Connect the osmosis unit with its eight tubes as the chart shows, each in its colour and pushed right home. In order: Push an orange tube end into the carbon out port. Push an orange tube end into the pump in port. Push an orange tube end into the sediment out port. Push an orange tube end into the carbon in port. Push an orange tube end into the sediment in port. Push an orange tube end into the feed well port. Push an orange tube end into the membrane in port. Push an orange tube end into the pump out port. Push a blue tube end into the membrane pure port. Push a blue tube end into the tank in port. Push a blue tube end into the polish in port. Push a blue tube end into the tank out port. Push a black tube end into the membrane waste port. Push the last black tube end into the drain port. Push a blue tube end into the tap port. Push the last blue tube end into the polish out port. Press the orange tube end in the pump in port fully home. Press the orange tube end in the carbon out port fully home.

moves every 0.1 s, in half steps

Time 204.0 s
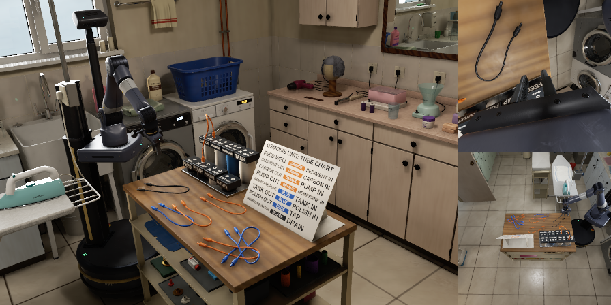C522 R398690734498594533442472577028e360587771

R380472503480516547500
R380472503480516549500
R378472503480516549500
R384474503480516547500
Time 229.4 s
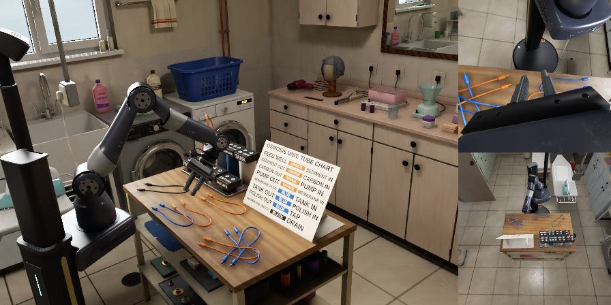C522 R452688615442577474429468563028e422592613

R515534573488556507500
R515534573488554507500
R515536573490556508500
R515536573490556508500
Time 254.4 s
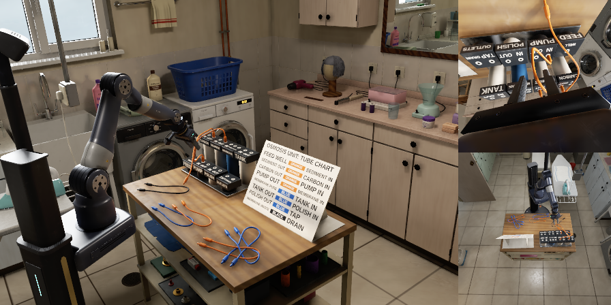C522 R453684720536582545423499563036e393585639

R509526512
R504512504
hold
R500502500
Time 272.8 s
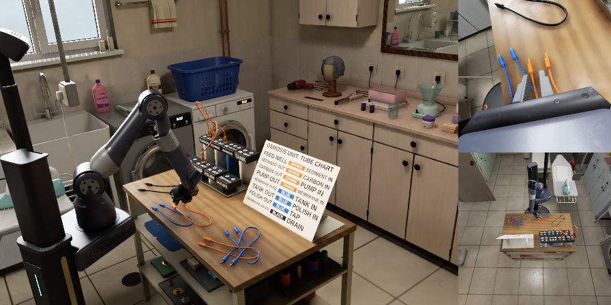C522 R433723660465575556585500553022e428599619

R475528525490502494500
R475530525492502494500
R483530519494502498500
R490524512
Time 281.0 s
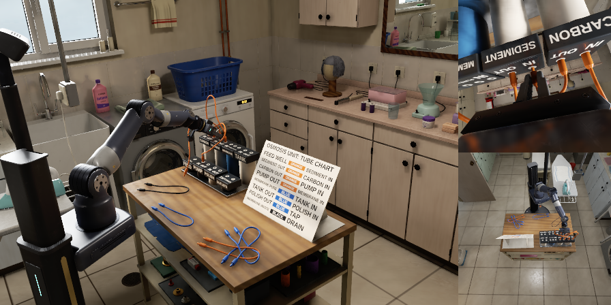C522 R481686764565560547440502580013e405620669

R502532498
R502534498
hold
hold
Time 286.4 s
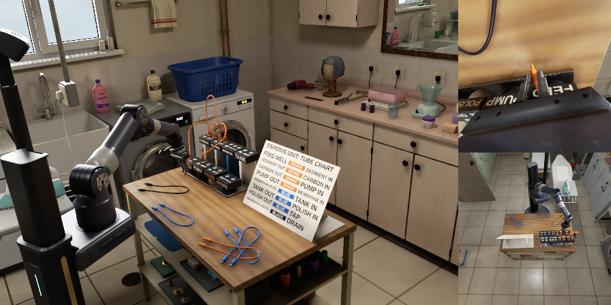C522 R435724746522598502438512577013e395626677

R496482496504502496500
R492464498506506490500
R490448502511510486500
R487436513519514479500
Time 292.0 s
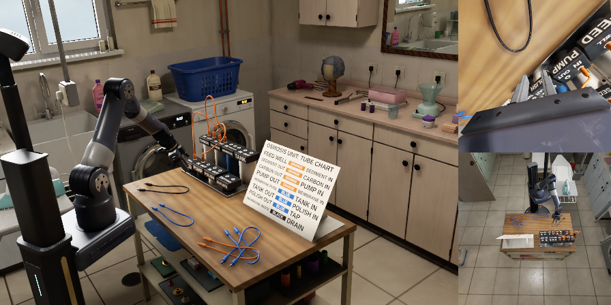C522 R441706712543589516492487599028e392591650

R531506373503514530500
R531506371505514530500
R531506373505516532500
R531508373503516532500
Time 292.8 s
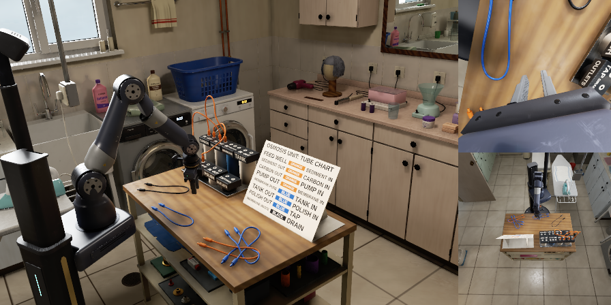C522 R454709654498598517523484596028e409585620

R531510375505514530500
R531512375505514530500
R531512375503514532500
R529512375501514532500
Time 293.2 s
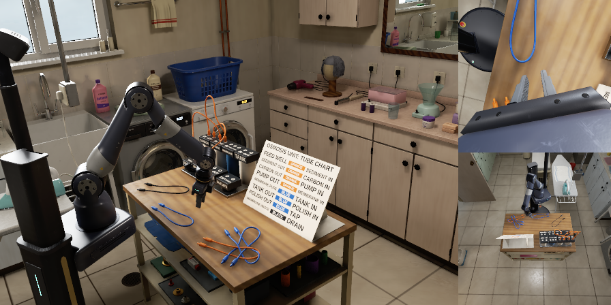C522 R461710626477595523537487592028e421590606

R529514377501512530500
R529516377503512530500
R529518379503514530500
R527524389501512528500
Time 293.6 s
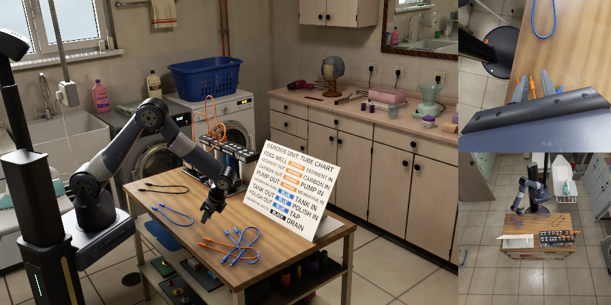C522 R466712603461587529548493588028e434602590

R522536405501510524500
R515538435501506516500
R508534464500504508500
R503522486
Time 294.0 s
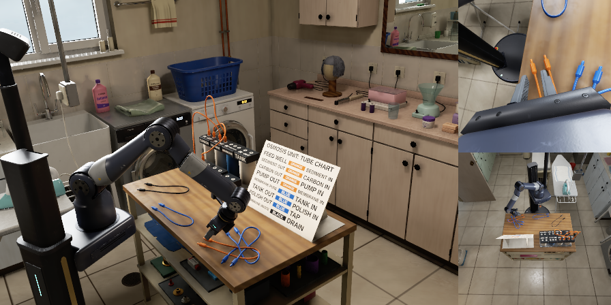C522 R471719584449579533555500584028e441615579

R500510496
hold
R500502500
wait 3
R500502502
hold
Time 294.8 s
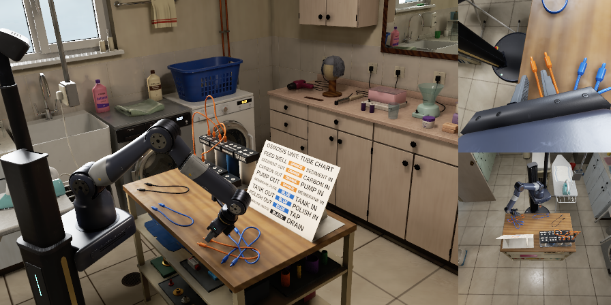C522 R471721584449580533555500584028e442616579

hold
hold
R490508506
R482518509502498502500
R473526515502496502500
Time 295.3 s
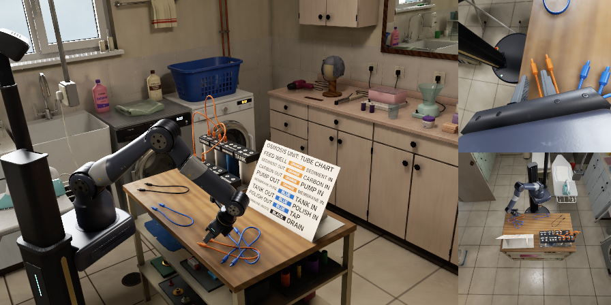C522 R468723585448579533554500584028e442616579

R467534517
R473534515500498500500
R482530511
R490524508
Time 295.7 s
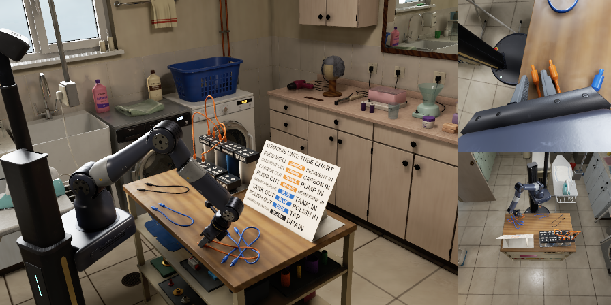C522 R463730588448579532553500585028e443618581

R494516504
hold
R498504500
R498502500500500500472
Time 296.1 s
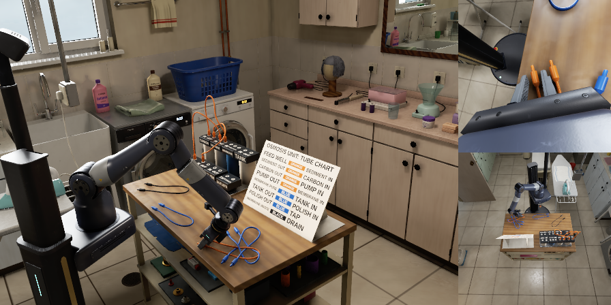C522 R463731588448579532553500585028e444619581

hold
hold
hold
hold
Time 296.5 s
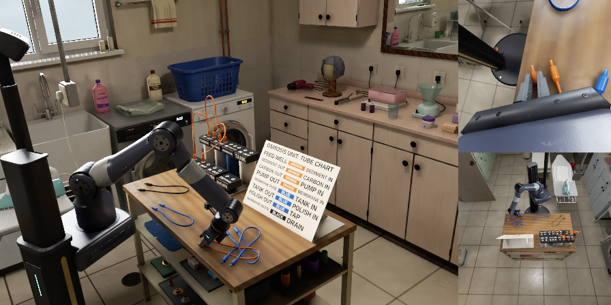C522 R463731588448579532553500585013e443619581

R500502500
hold
hold
hold
R500492500500500498500
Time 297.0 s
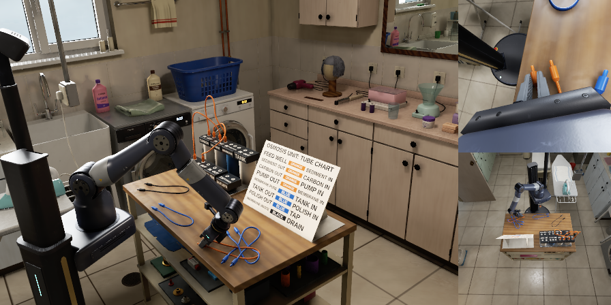C522 R463731588448579532553500585012e444619581

R500482500500498496500
R502462500498496490500
R504444502497494484500
R510432506495494480500
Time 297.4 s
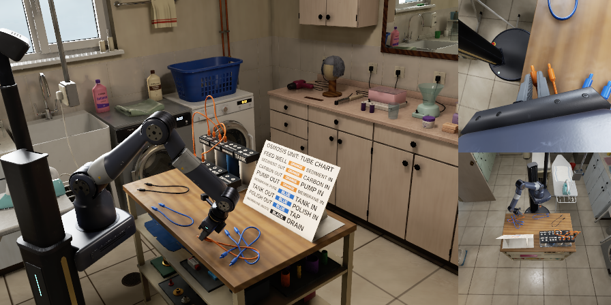C522 R464721588455584529550496587012e438610582

R516426509493492476500
R520422509493490472500
R524422511493490472500
R527424513493490472500
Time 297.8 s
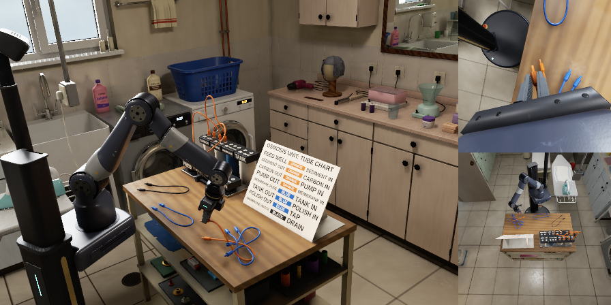C522 R468704590471593522542492590012e426595587

R529422513493490470500
R529422513495490470500
R529424513495490470500
R531422515493490470500
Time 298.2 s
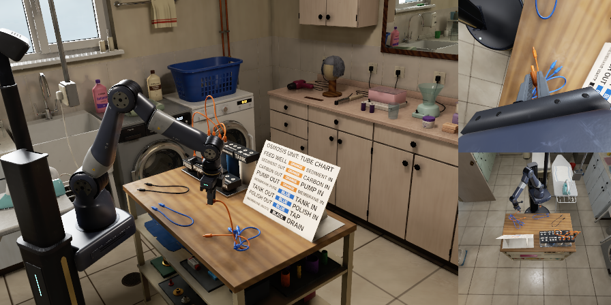C522 R475686593492598516532487594012e412584592

R531422515493490470500
R529422513493490468500
R527422513493490468500
R525420513493490468500
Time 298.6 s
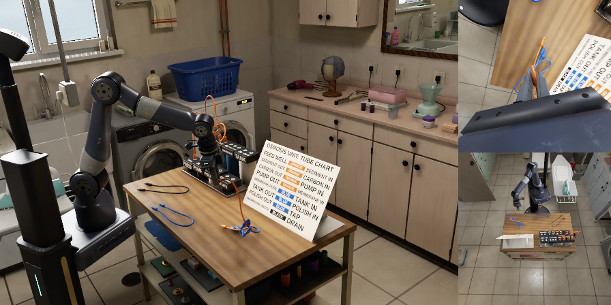C522 R482668596515598511522486597012e398577595

R525418513493488468500
R522416511491488468500
R518416509491490468500
R514416511493490468500
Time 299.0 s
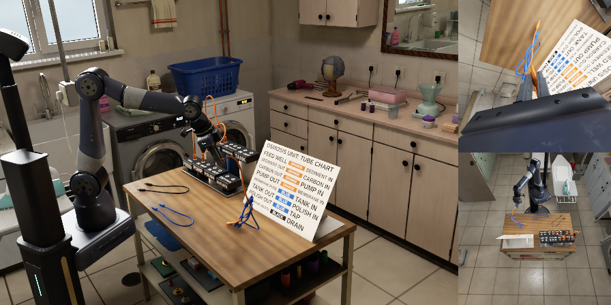C522 R486650599538592507510488599013e385573597

R510414508493490466500
R506412506493490466500
R502414504493488468500
R500414504493488468500
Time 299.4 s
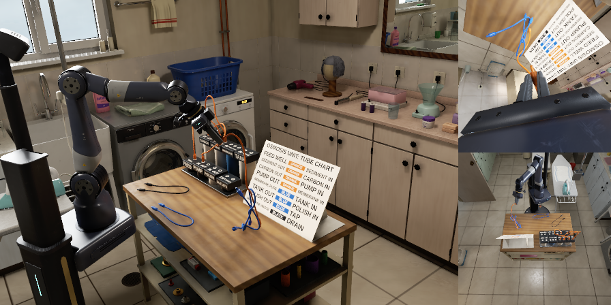C522 R487630600559581507499492600012e371571598

R496414502493490468500
R494414502493490468500
R494422502493490470500
R496440502495492476500
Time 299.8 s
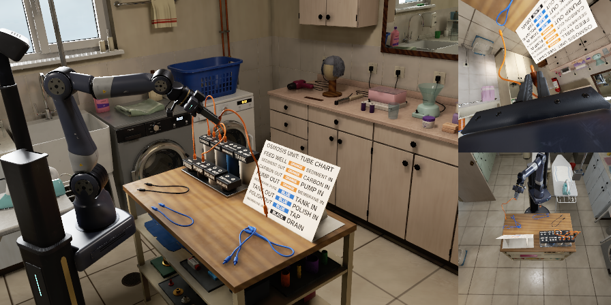C522 R486612601575565508490499599012e359571598

R496464502497496484500
R500486500
R500498500
hold
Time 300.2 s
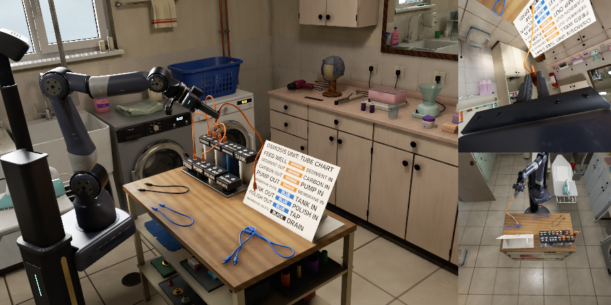C522 R486608601578562509489500599012e356571598

hold
hold
hold
hold
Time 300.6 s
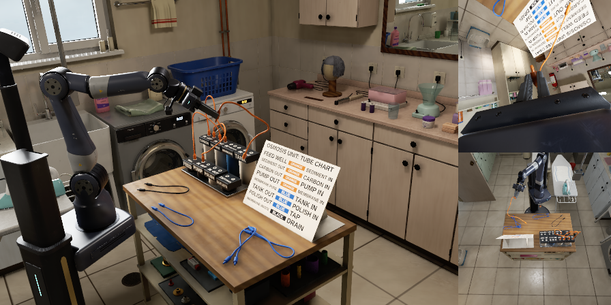C522 R486608601578562509489500599012e356571598

hold
hold
hold
hold
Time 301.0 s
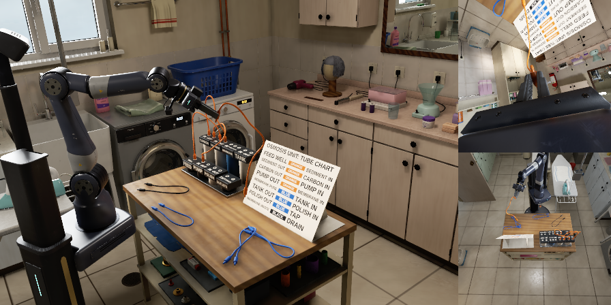C522 R486609601578562508489500599012e356571598

hold
hold
hold
hold
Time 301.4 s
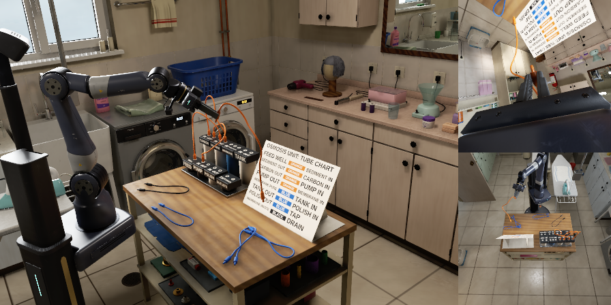C522 R486609601578562508489500599012e356571598

hold
hold
hold
hold
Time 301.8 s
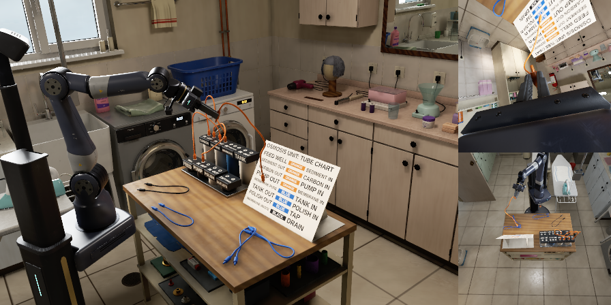C522 R486609601578562509489500599012e356571598

hold
hold
hold
hold
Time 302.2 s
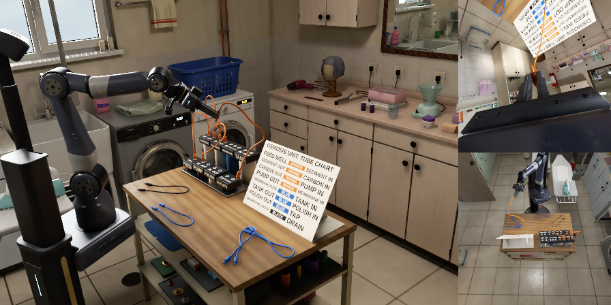C522 R486609601578562509489500599012e356571598

hold
hold
hold
hold
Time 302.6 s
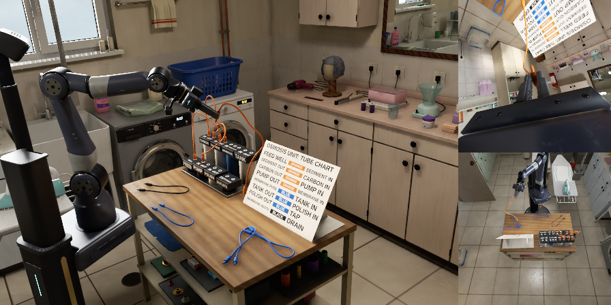C522 R486609601578562508489500599012e356571598

hold
hold
hold
hold
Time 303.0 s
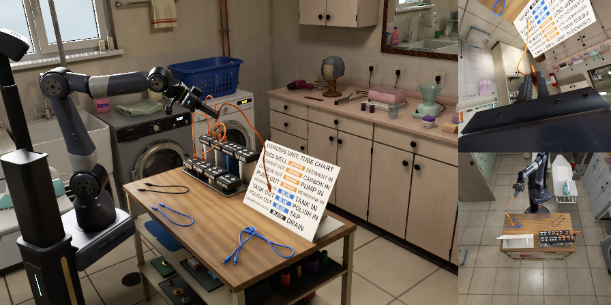C522 R486609601578562508489500599012e356571598

hold
hold
hold
hold
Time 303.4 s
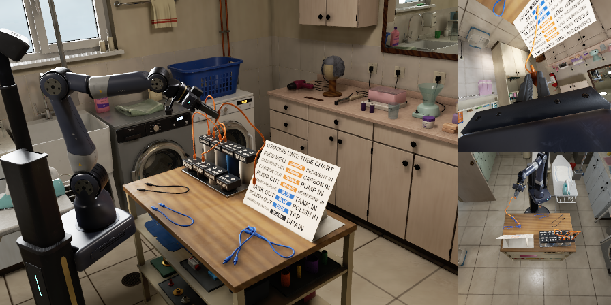C522 R486609601578562508489500599012e356571598

hold
hold
hold
hold
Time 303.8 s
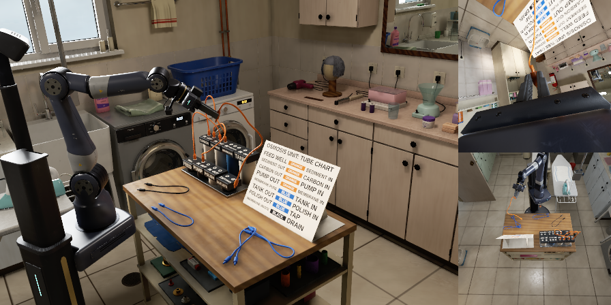C522 R486609601578562508489500599012e356571598

hold
hold
hold
hold
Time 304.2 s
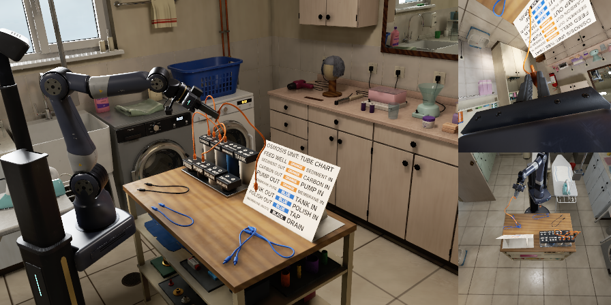C522 R486609601578562508489500599012e356571598

hold
hold
hold
hold
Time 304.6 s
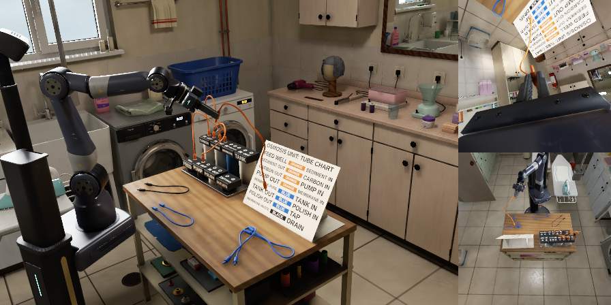C522 R486609601578562508489500599012e356571598

hold
hold
hold
hold
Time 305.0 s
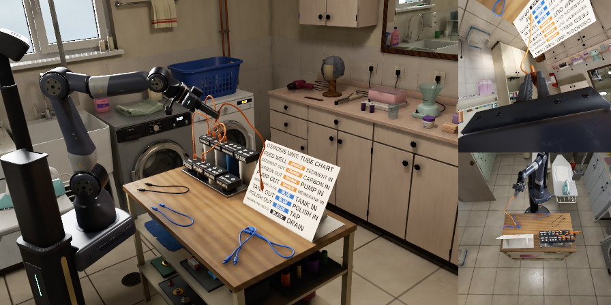C522 R486609601578562508489500599012e356571598

hold
hold
hold
hold
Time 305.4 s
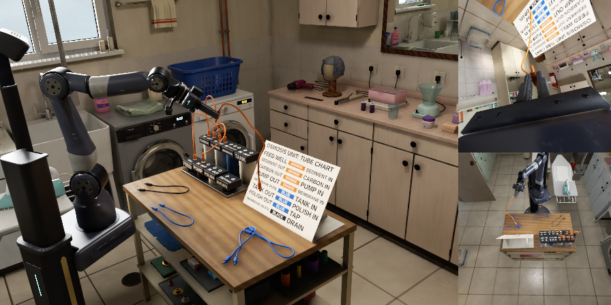C522 R486609601578562508489500599012e356571598

hold
hold
hold
hold
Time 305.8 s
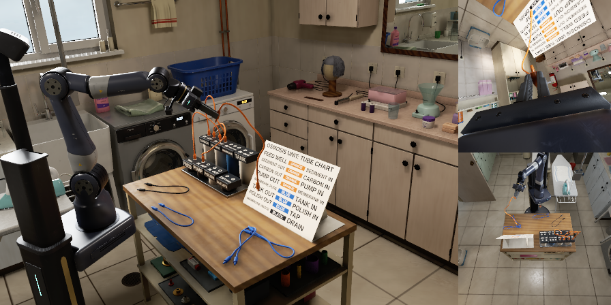C522 R486609601578562508489500599012e356571598

hold
hold
hold
hold
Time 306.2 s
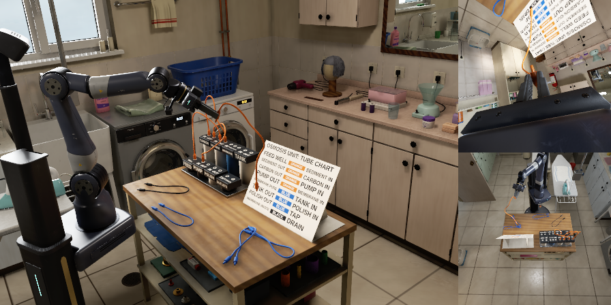C522 R486609601578562508489500599012e356571598

hold
hold
hold
hold
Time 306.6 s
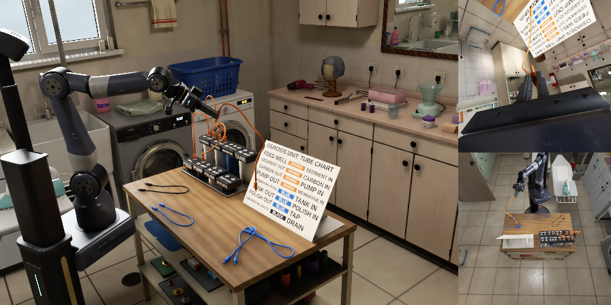C522 R486609601578562508489500599012e356571598

hold
hold
hold
hold
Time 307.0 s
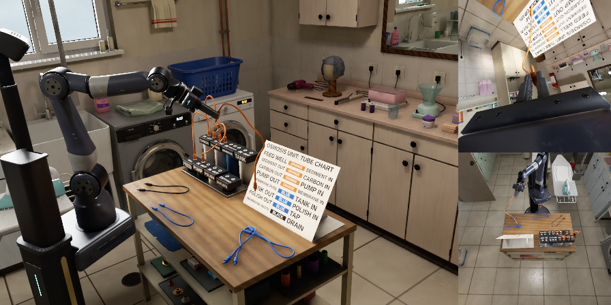C522 R486609601578562508489500599012e356571598

hold
hold
hold
hold
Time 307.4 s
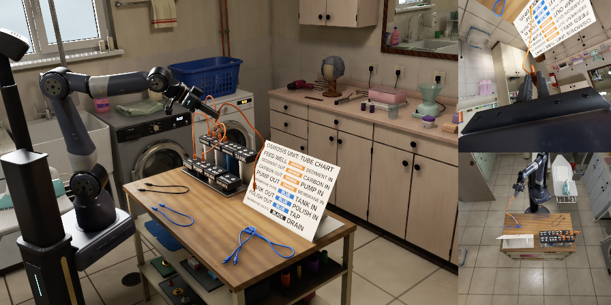C522 R486609601578562508489500599012e356571598

hold
hold
hold
hold
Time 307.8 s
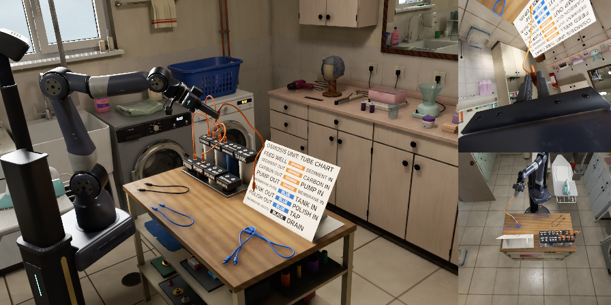C522 R486609601578562508489500599012e356571598

hold
hold
hold
hold
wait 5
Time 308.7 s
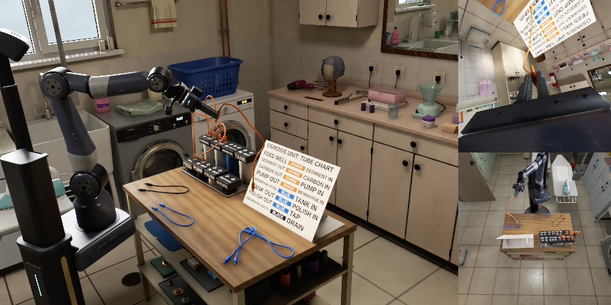C522 R486609601578562508489500599012e356571598

hold
R494504506500498500500
R485508517500494500500
R467512535500484498500
R450518552500472498500
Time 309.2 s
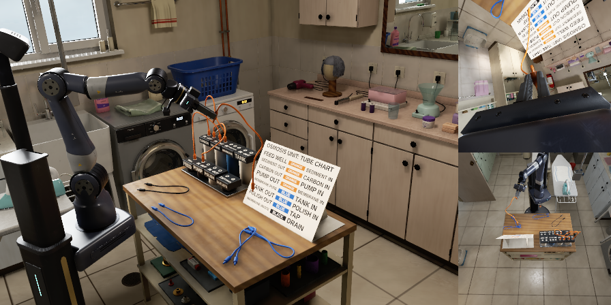C522 R482610605578561513483501599012e353571598

R435524569500460500500
R429528579500452500500
R422530583500448500500
R424532583500448502500
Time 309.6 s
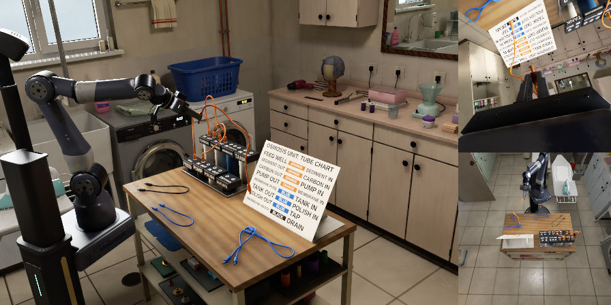C522 R467616621569561538451501587012e343573598

R426534585502446502500
R426536585502446500500
R428540585500446500500
R430546587500446500500
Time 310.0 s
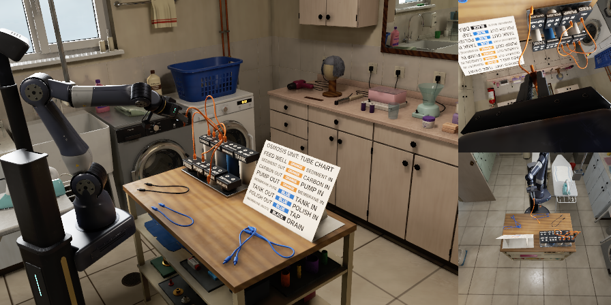C522 R453622637552562559425501566012e340574596

R436550585502452502500
R438552585502458502500
R444556584500470500500
R451562580500482500500
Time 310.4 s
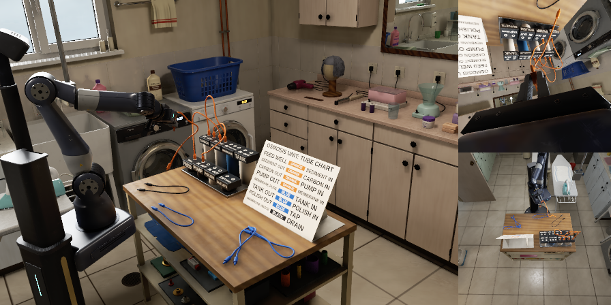C522 R438634658528562573407501535012e345573592

R459570576500490502500
R471574571502494502500
R487584564502494500500
R506588552500496500500
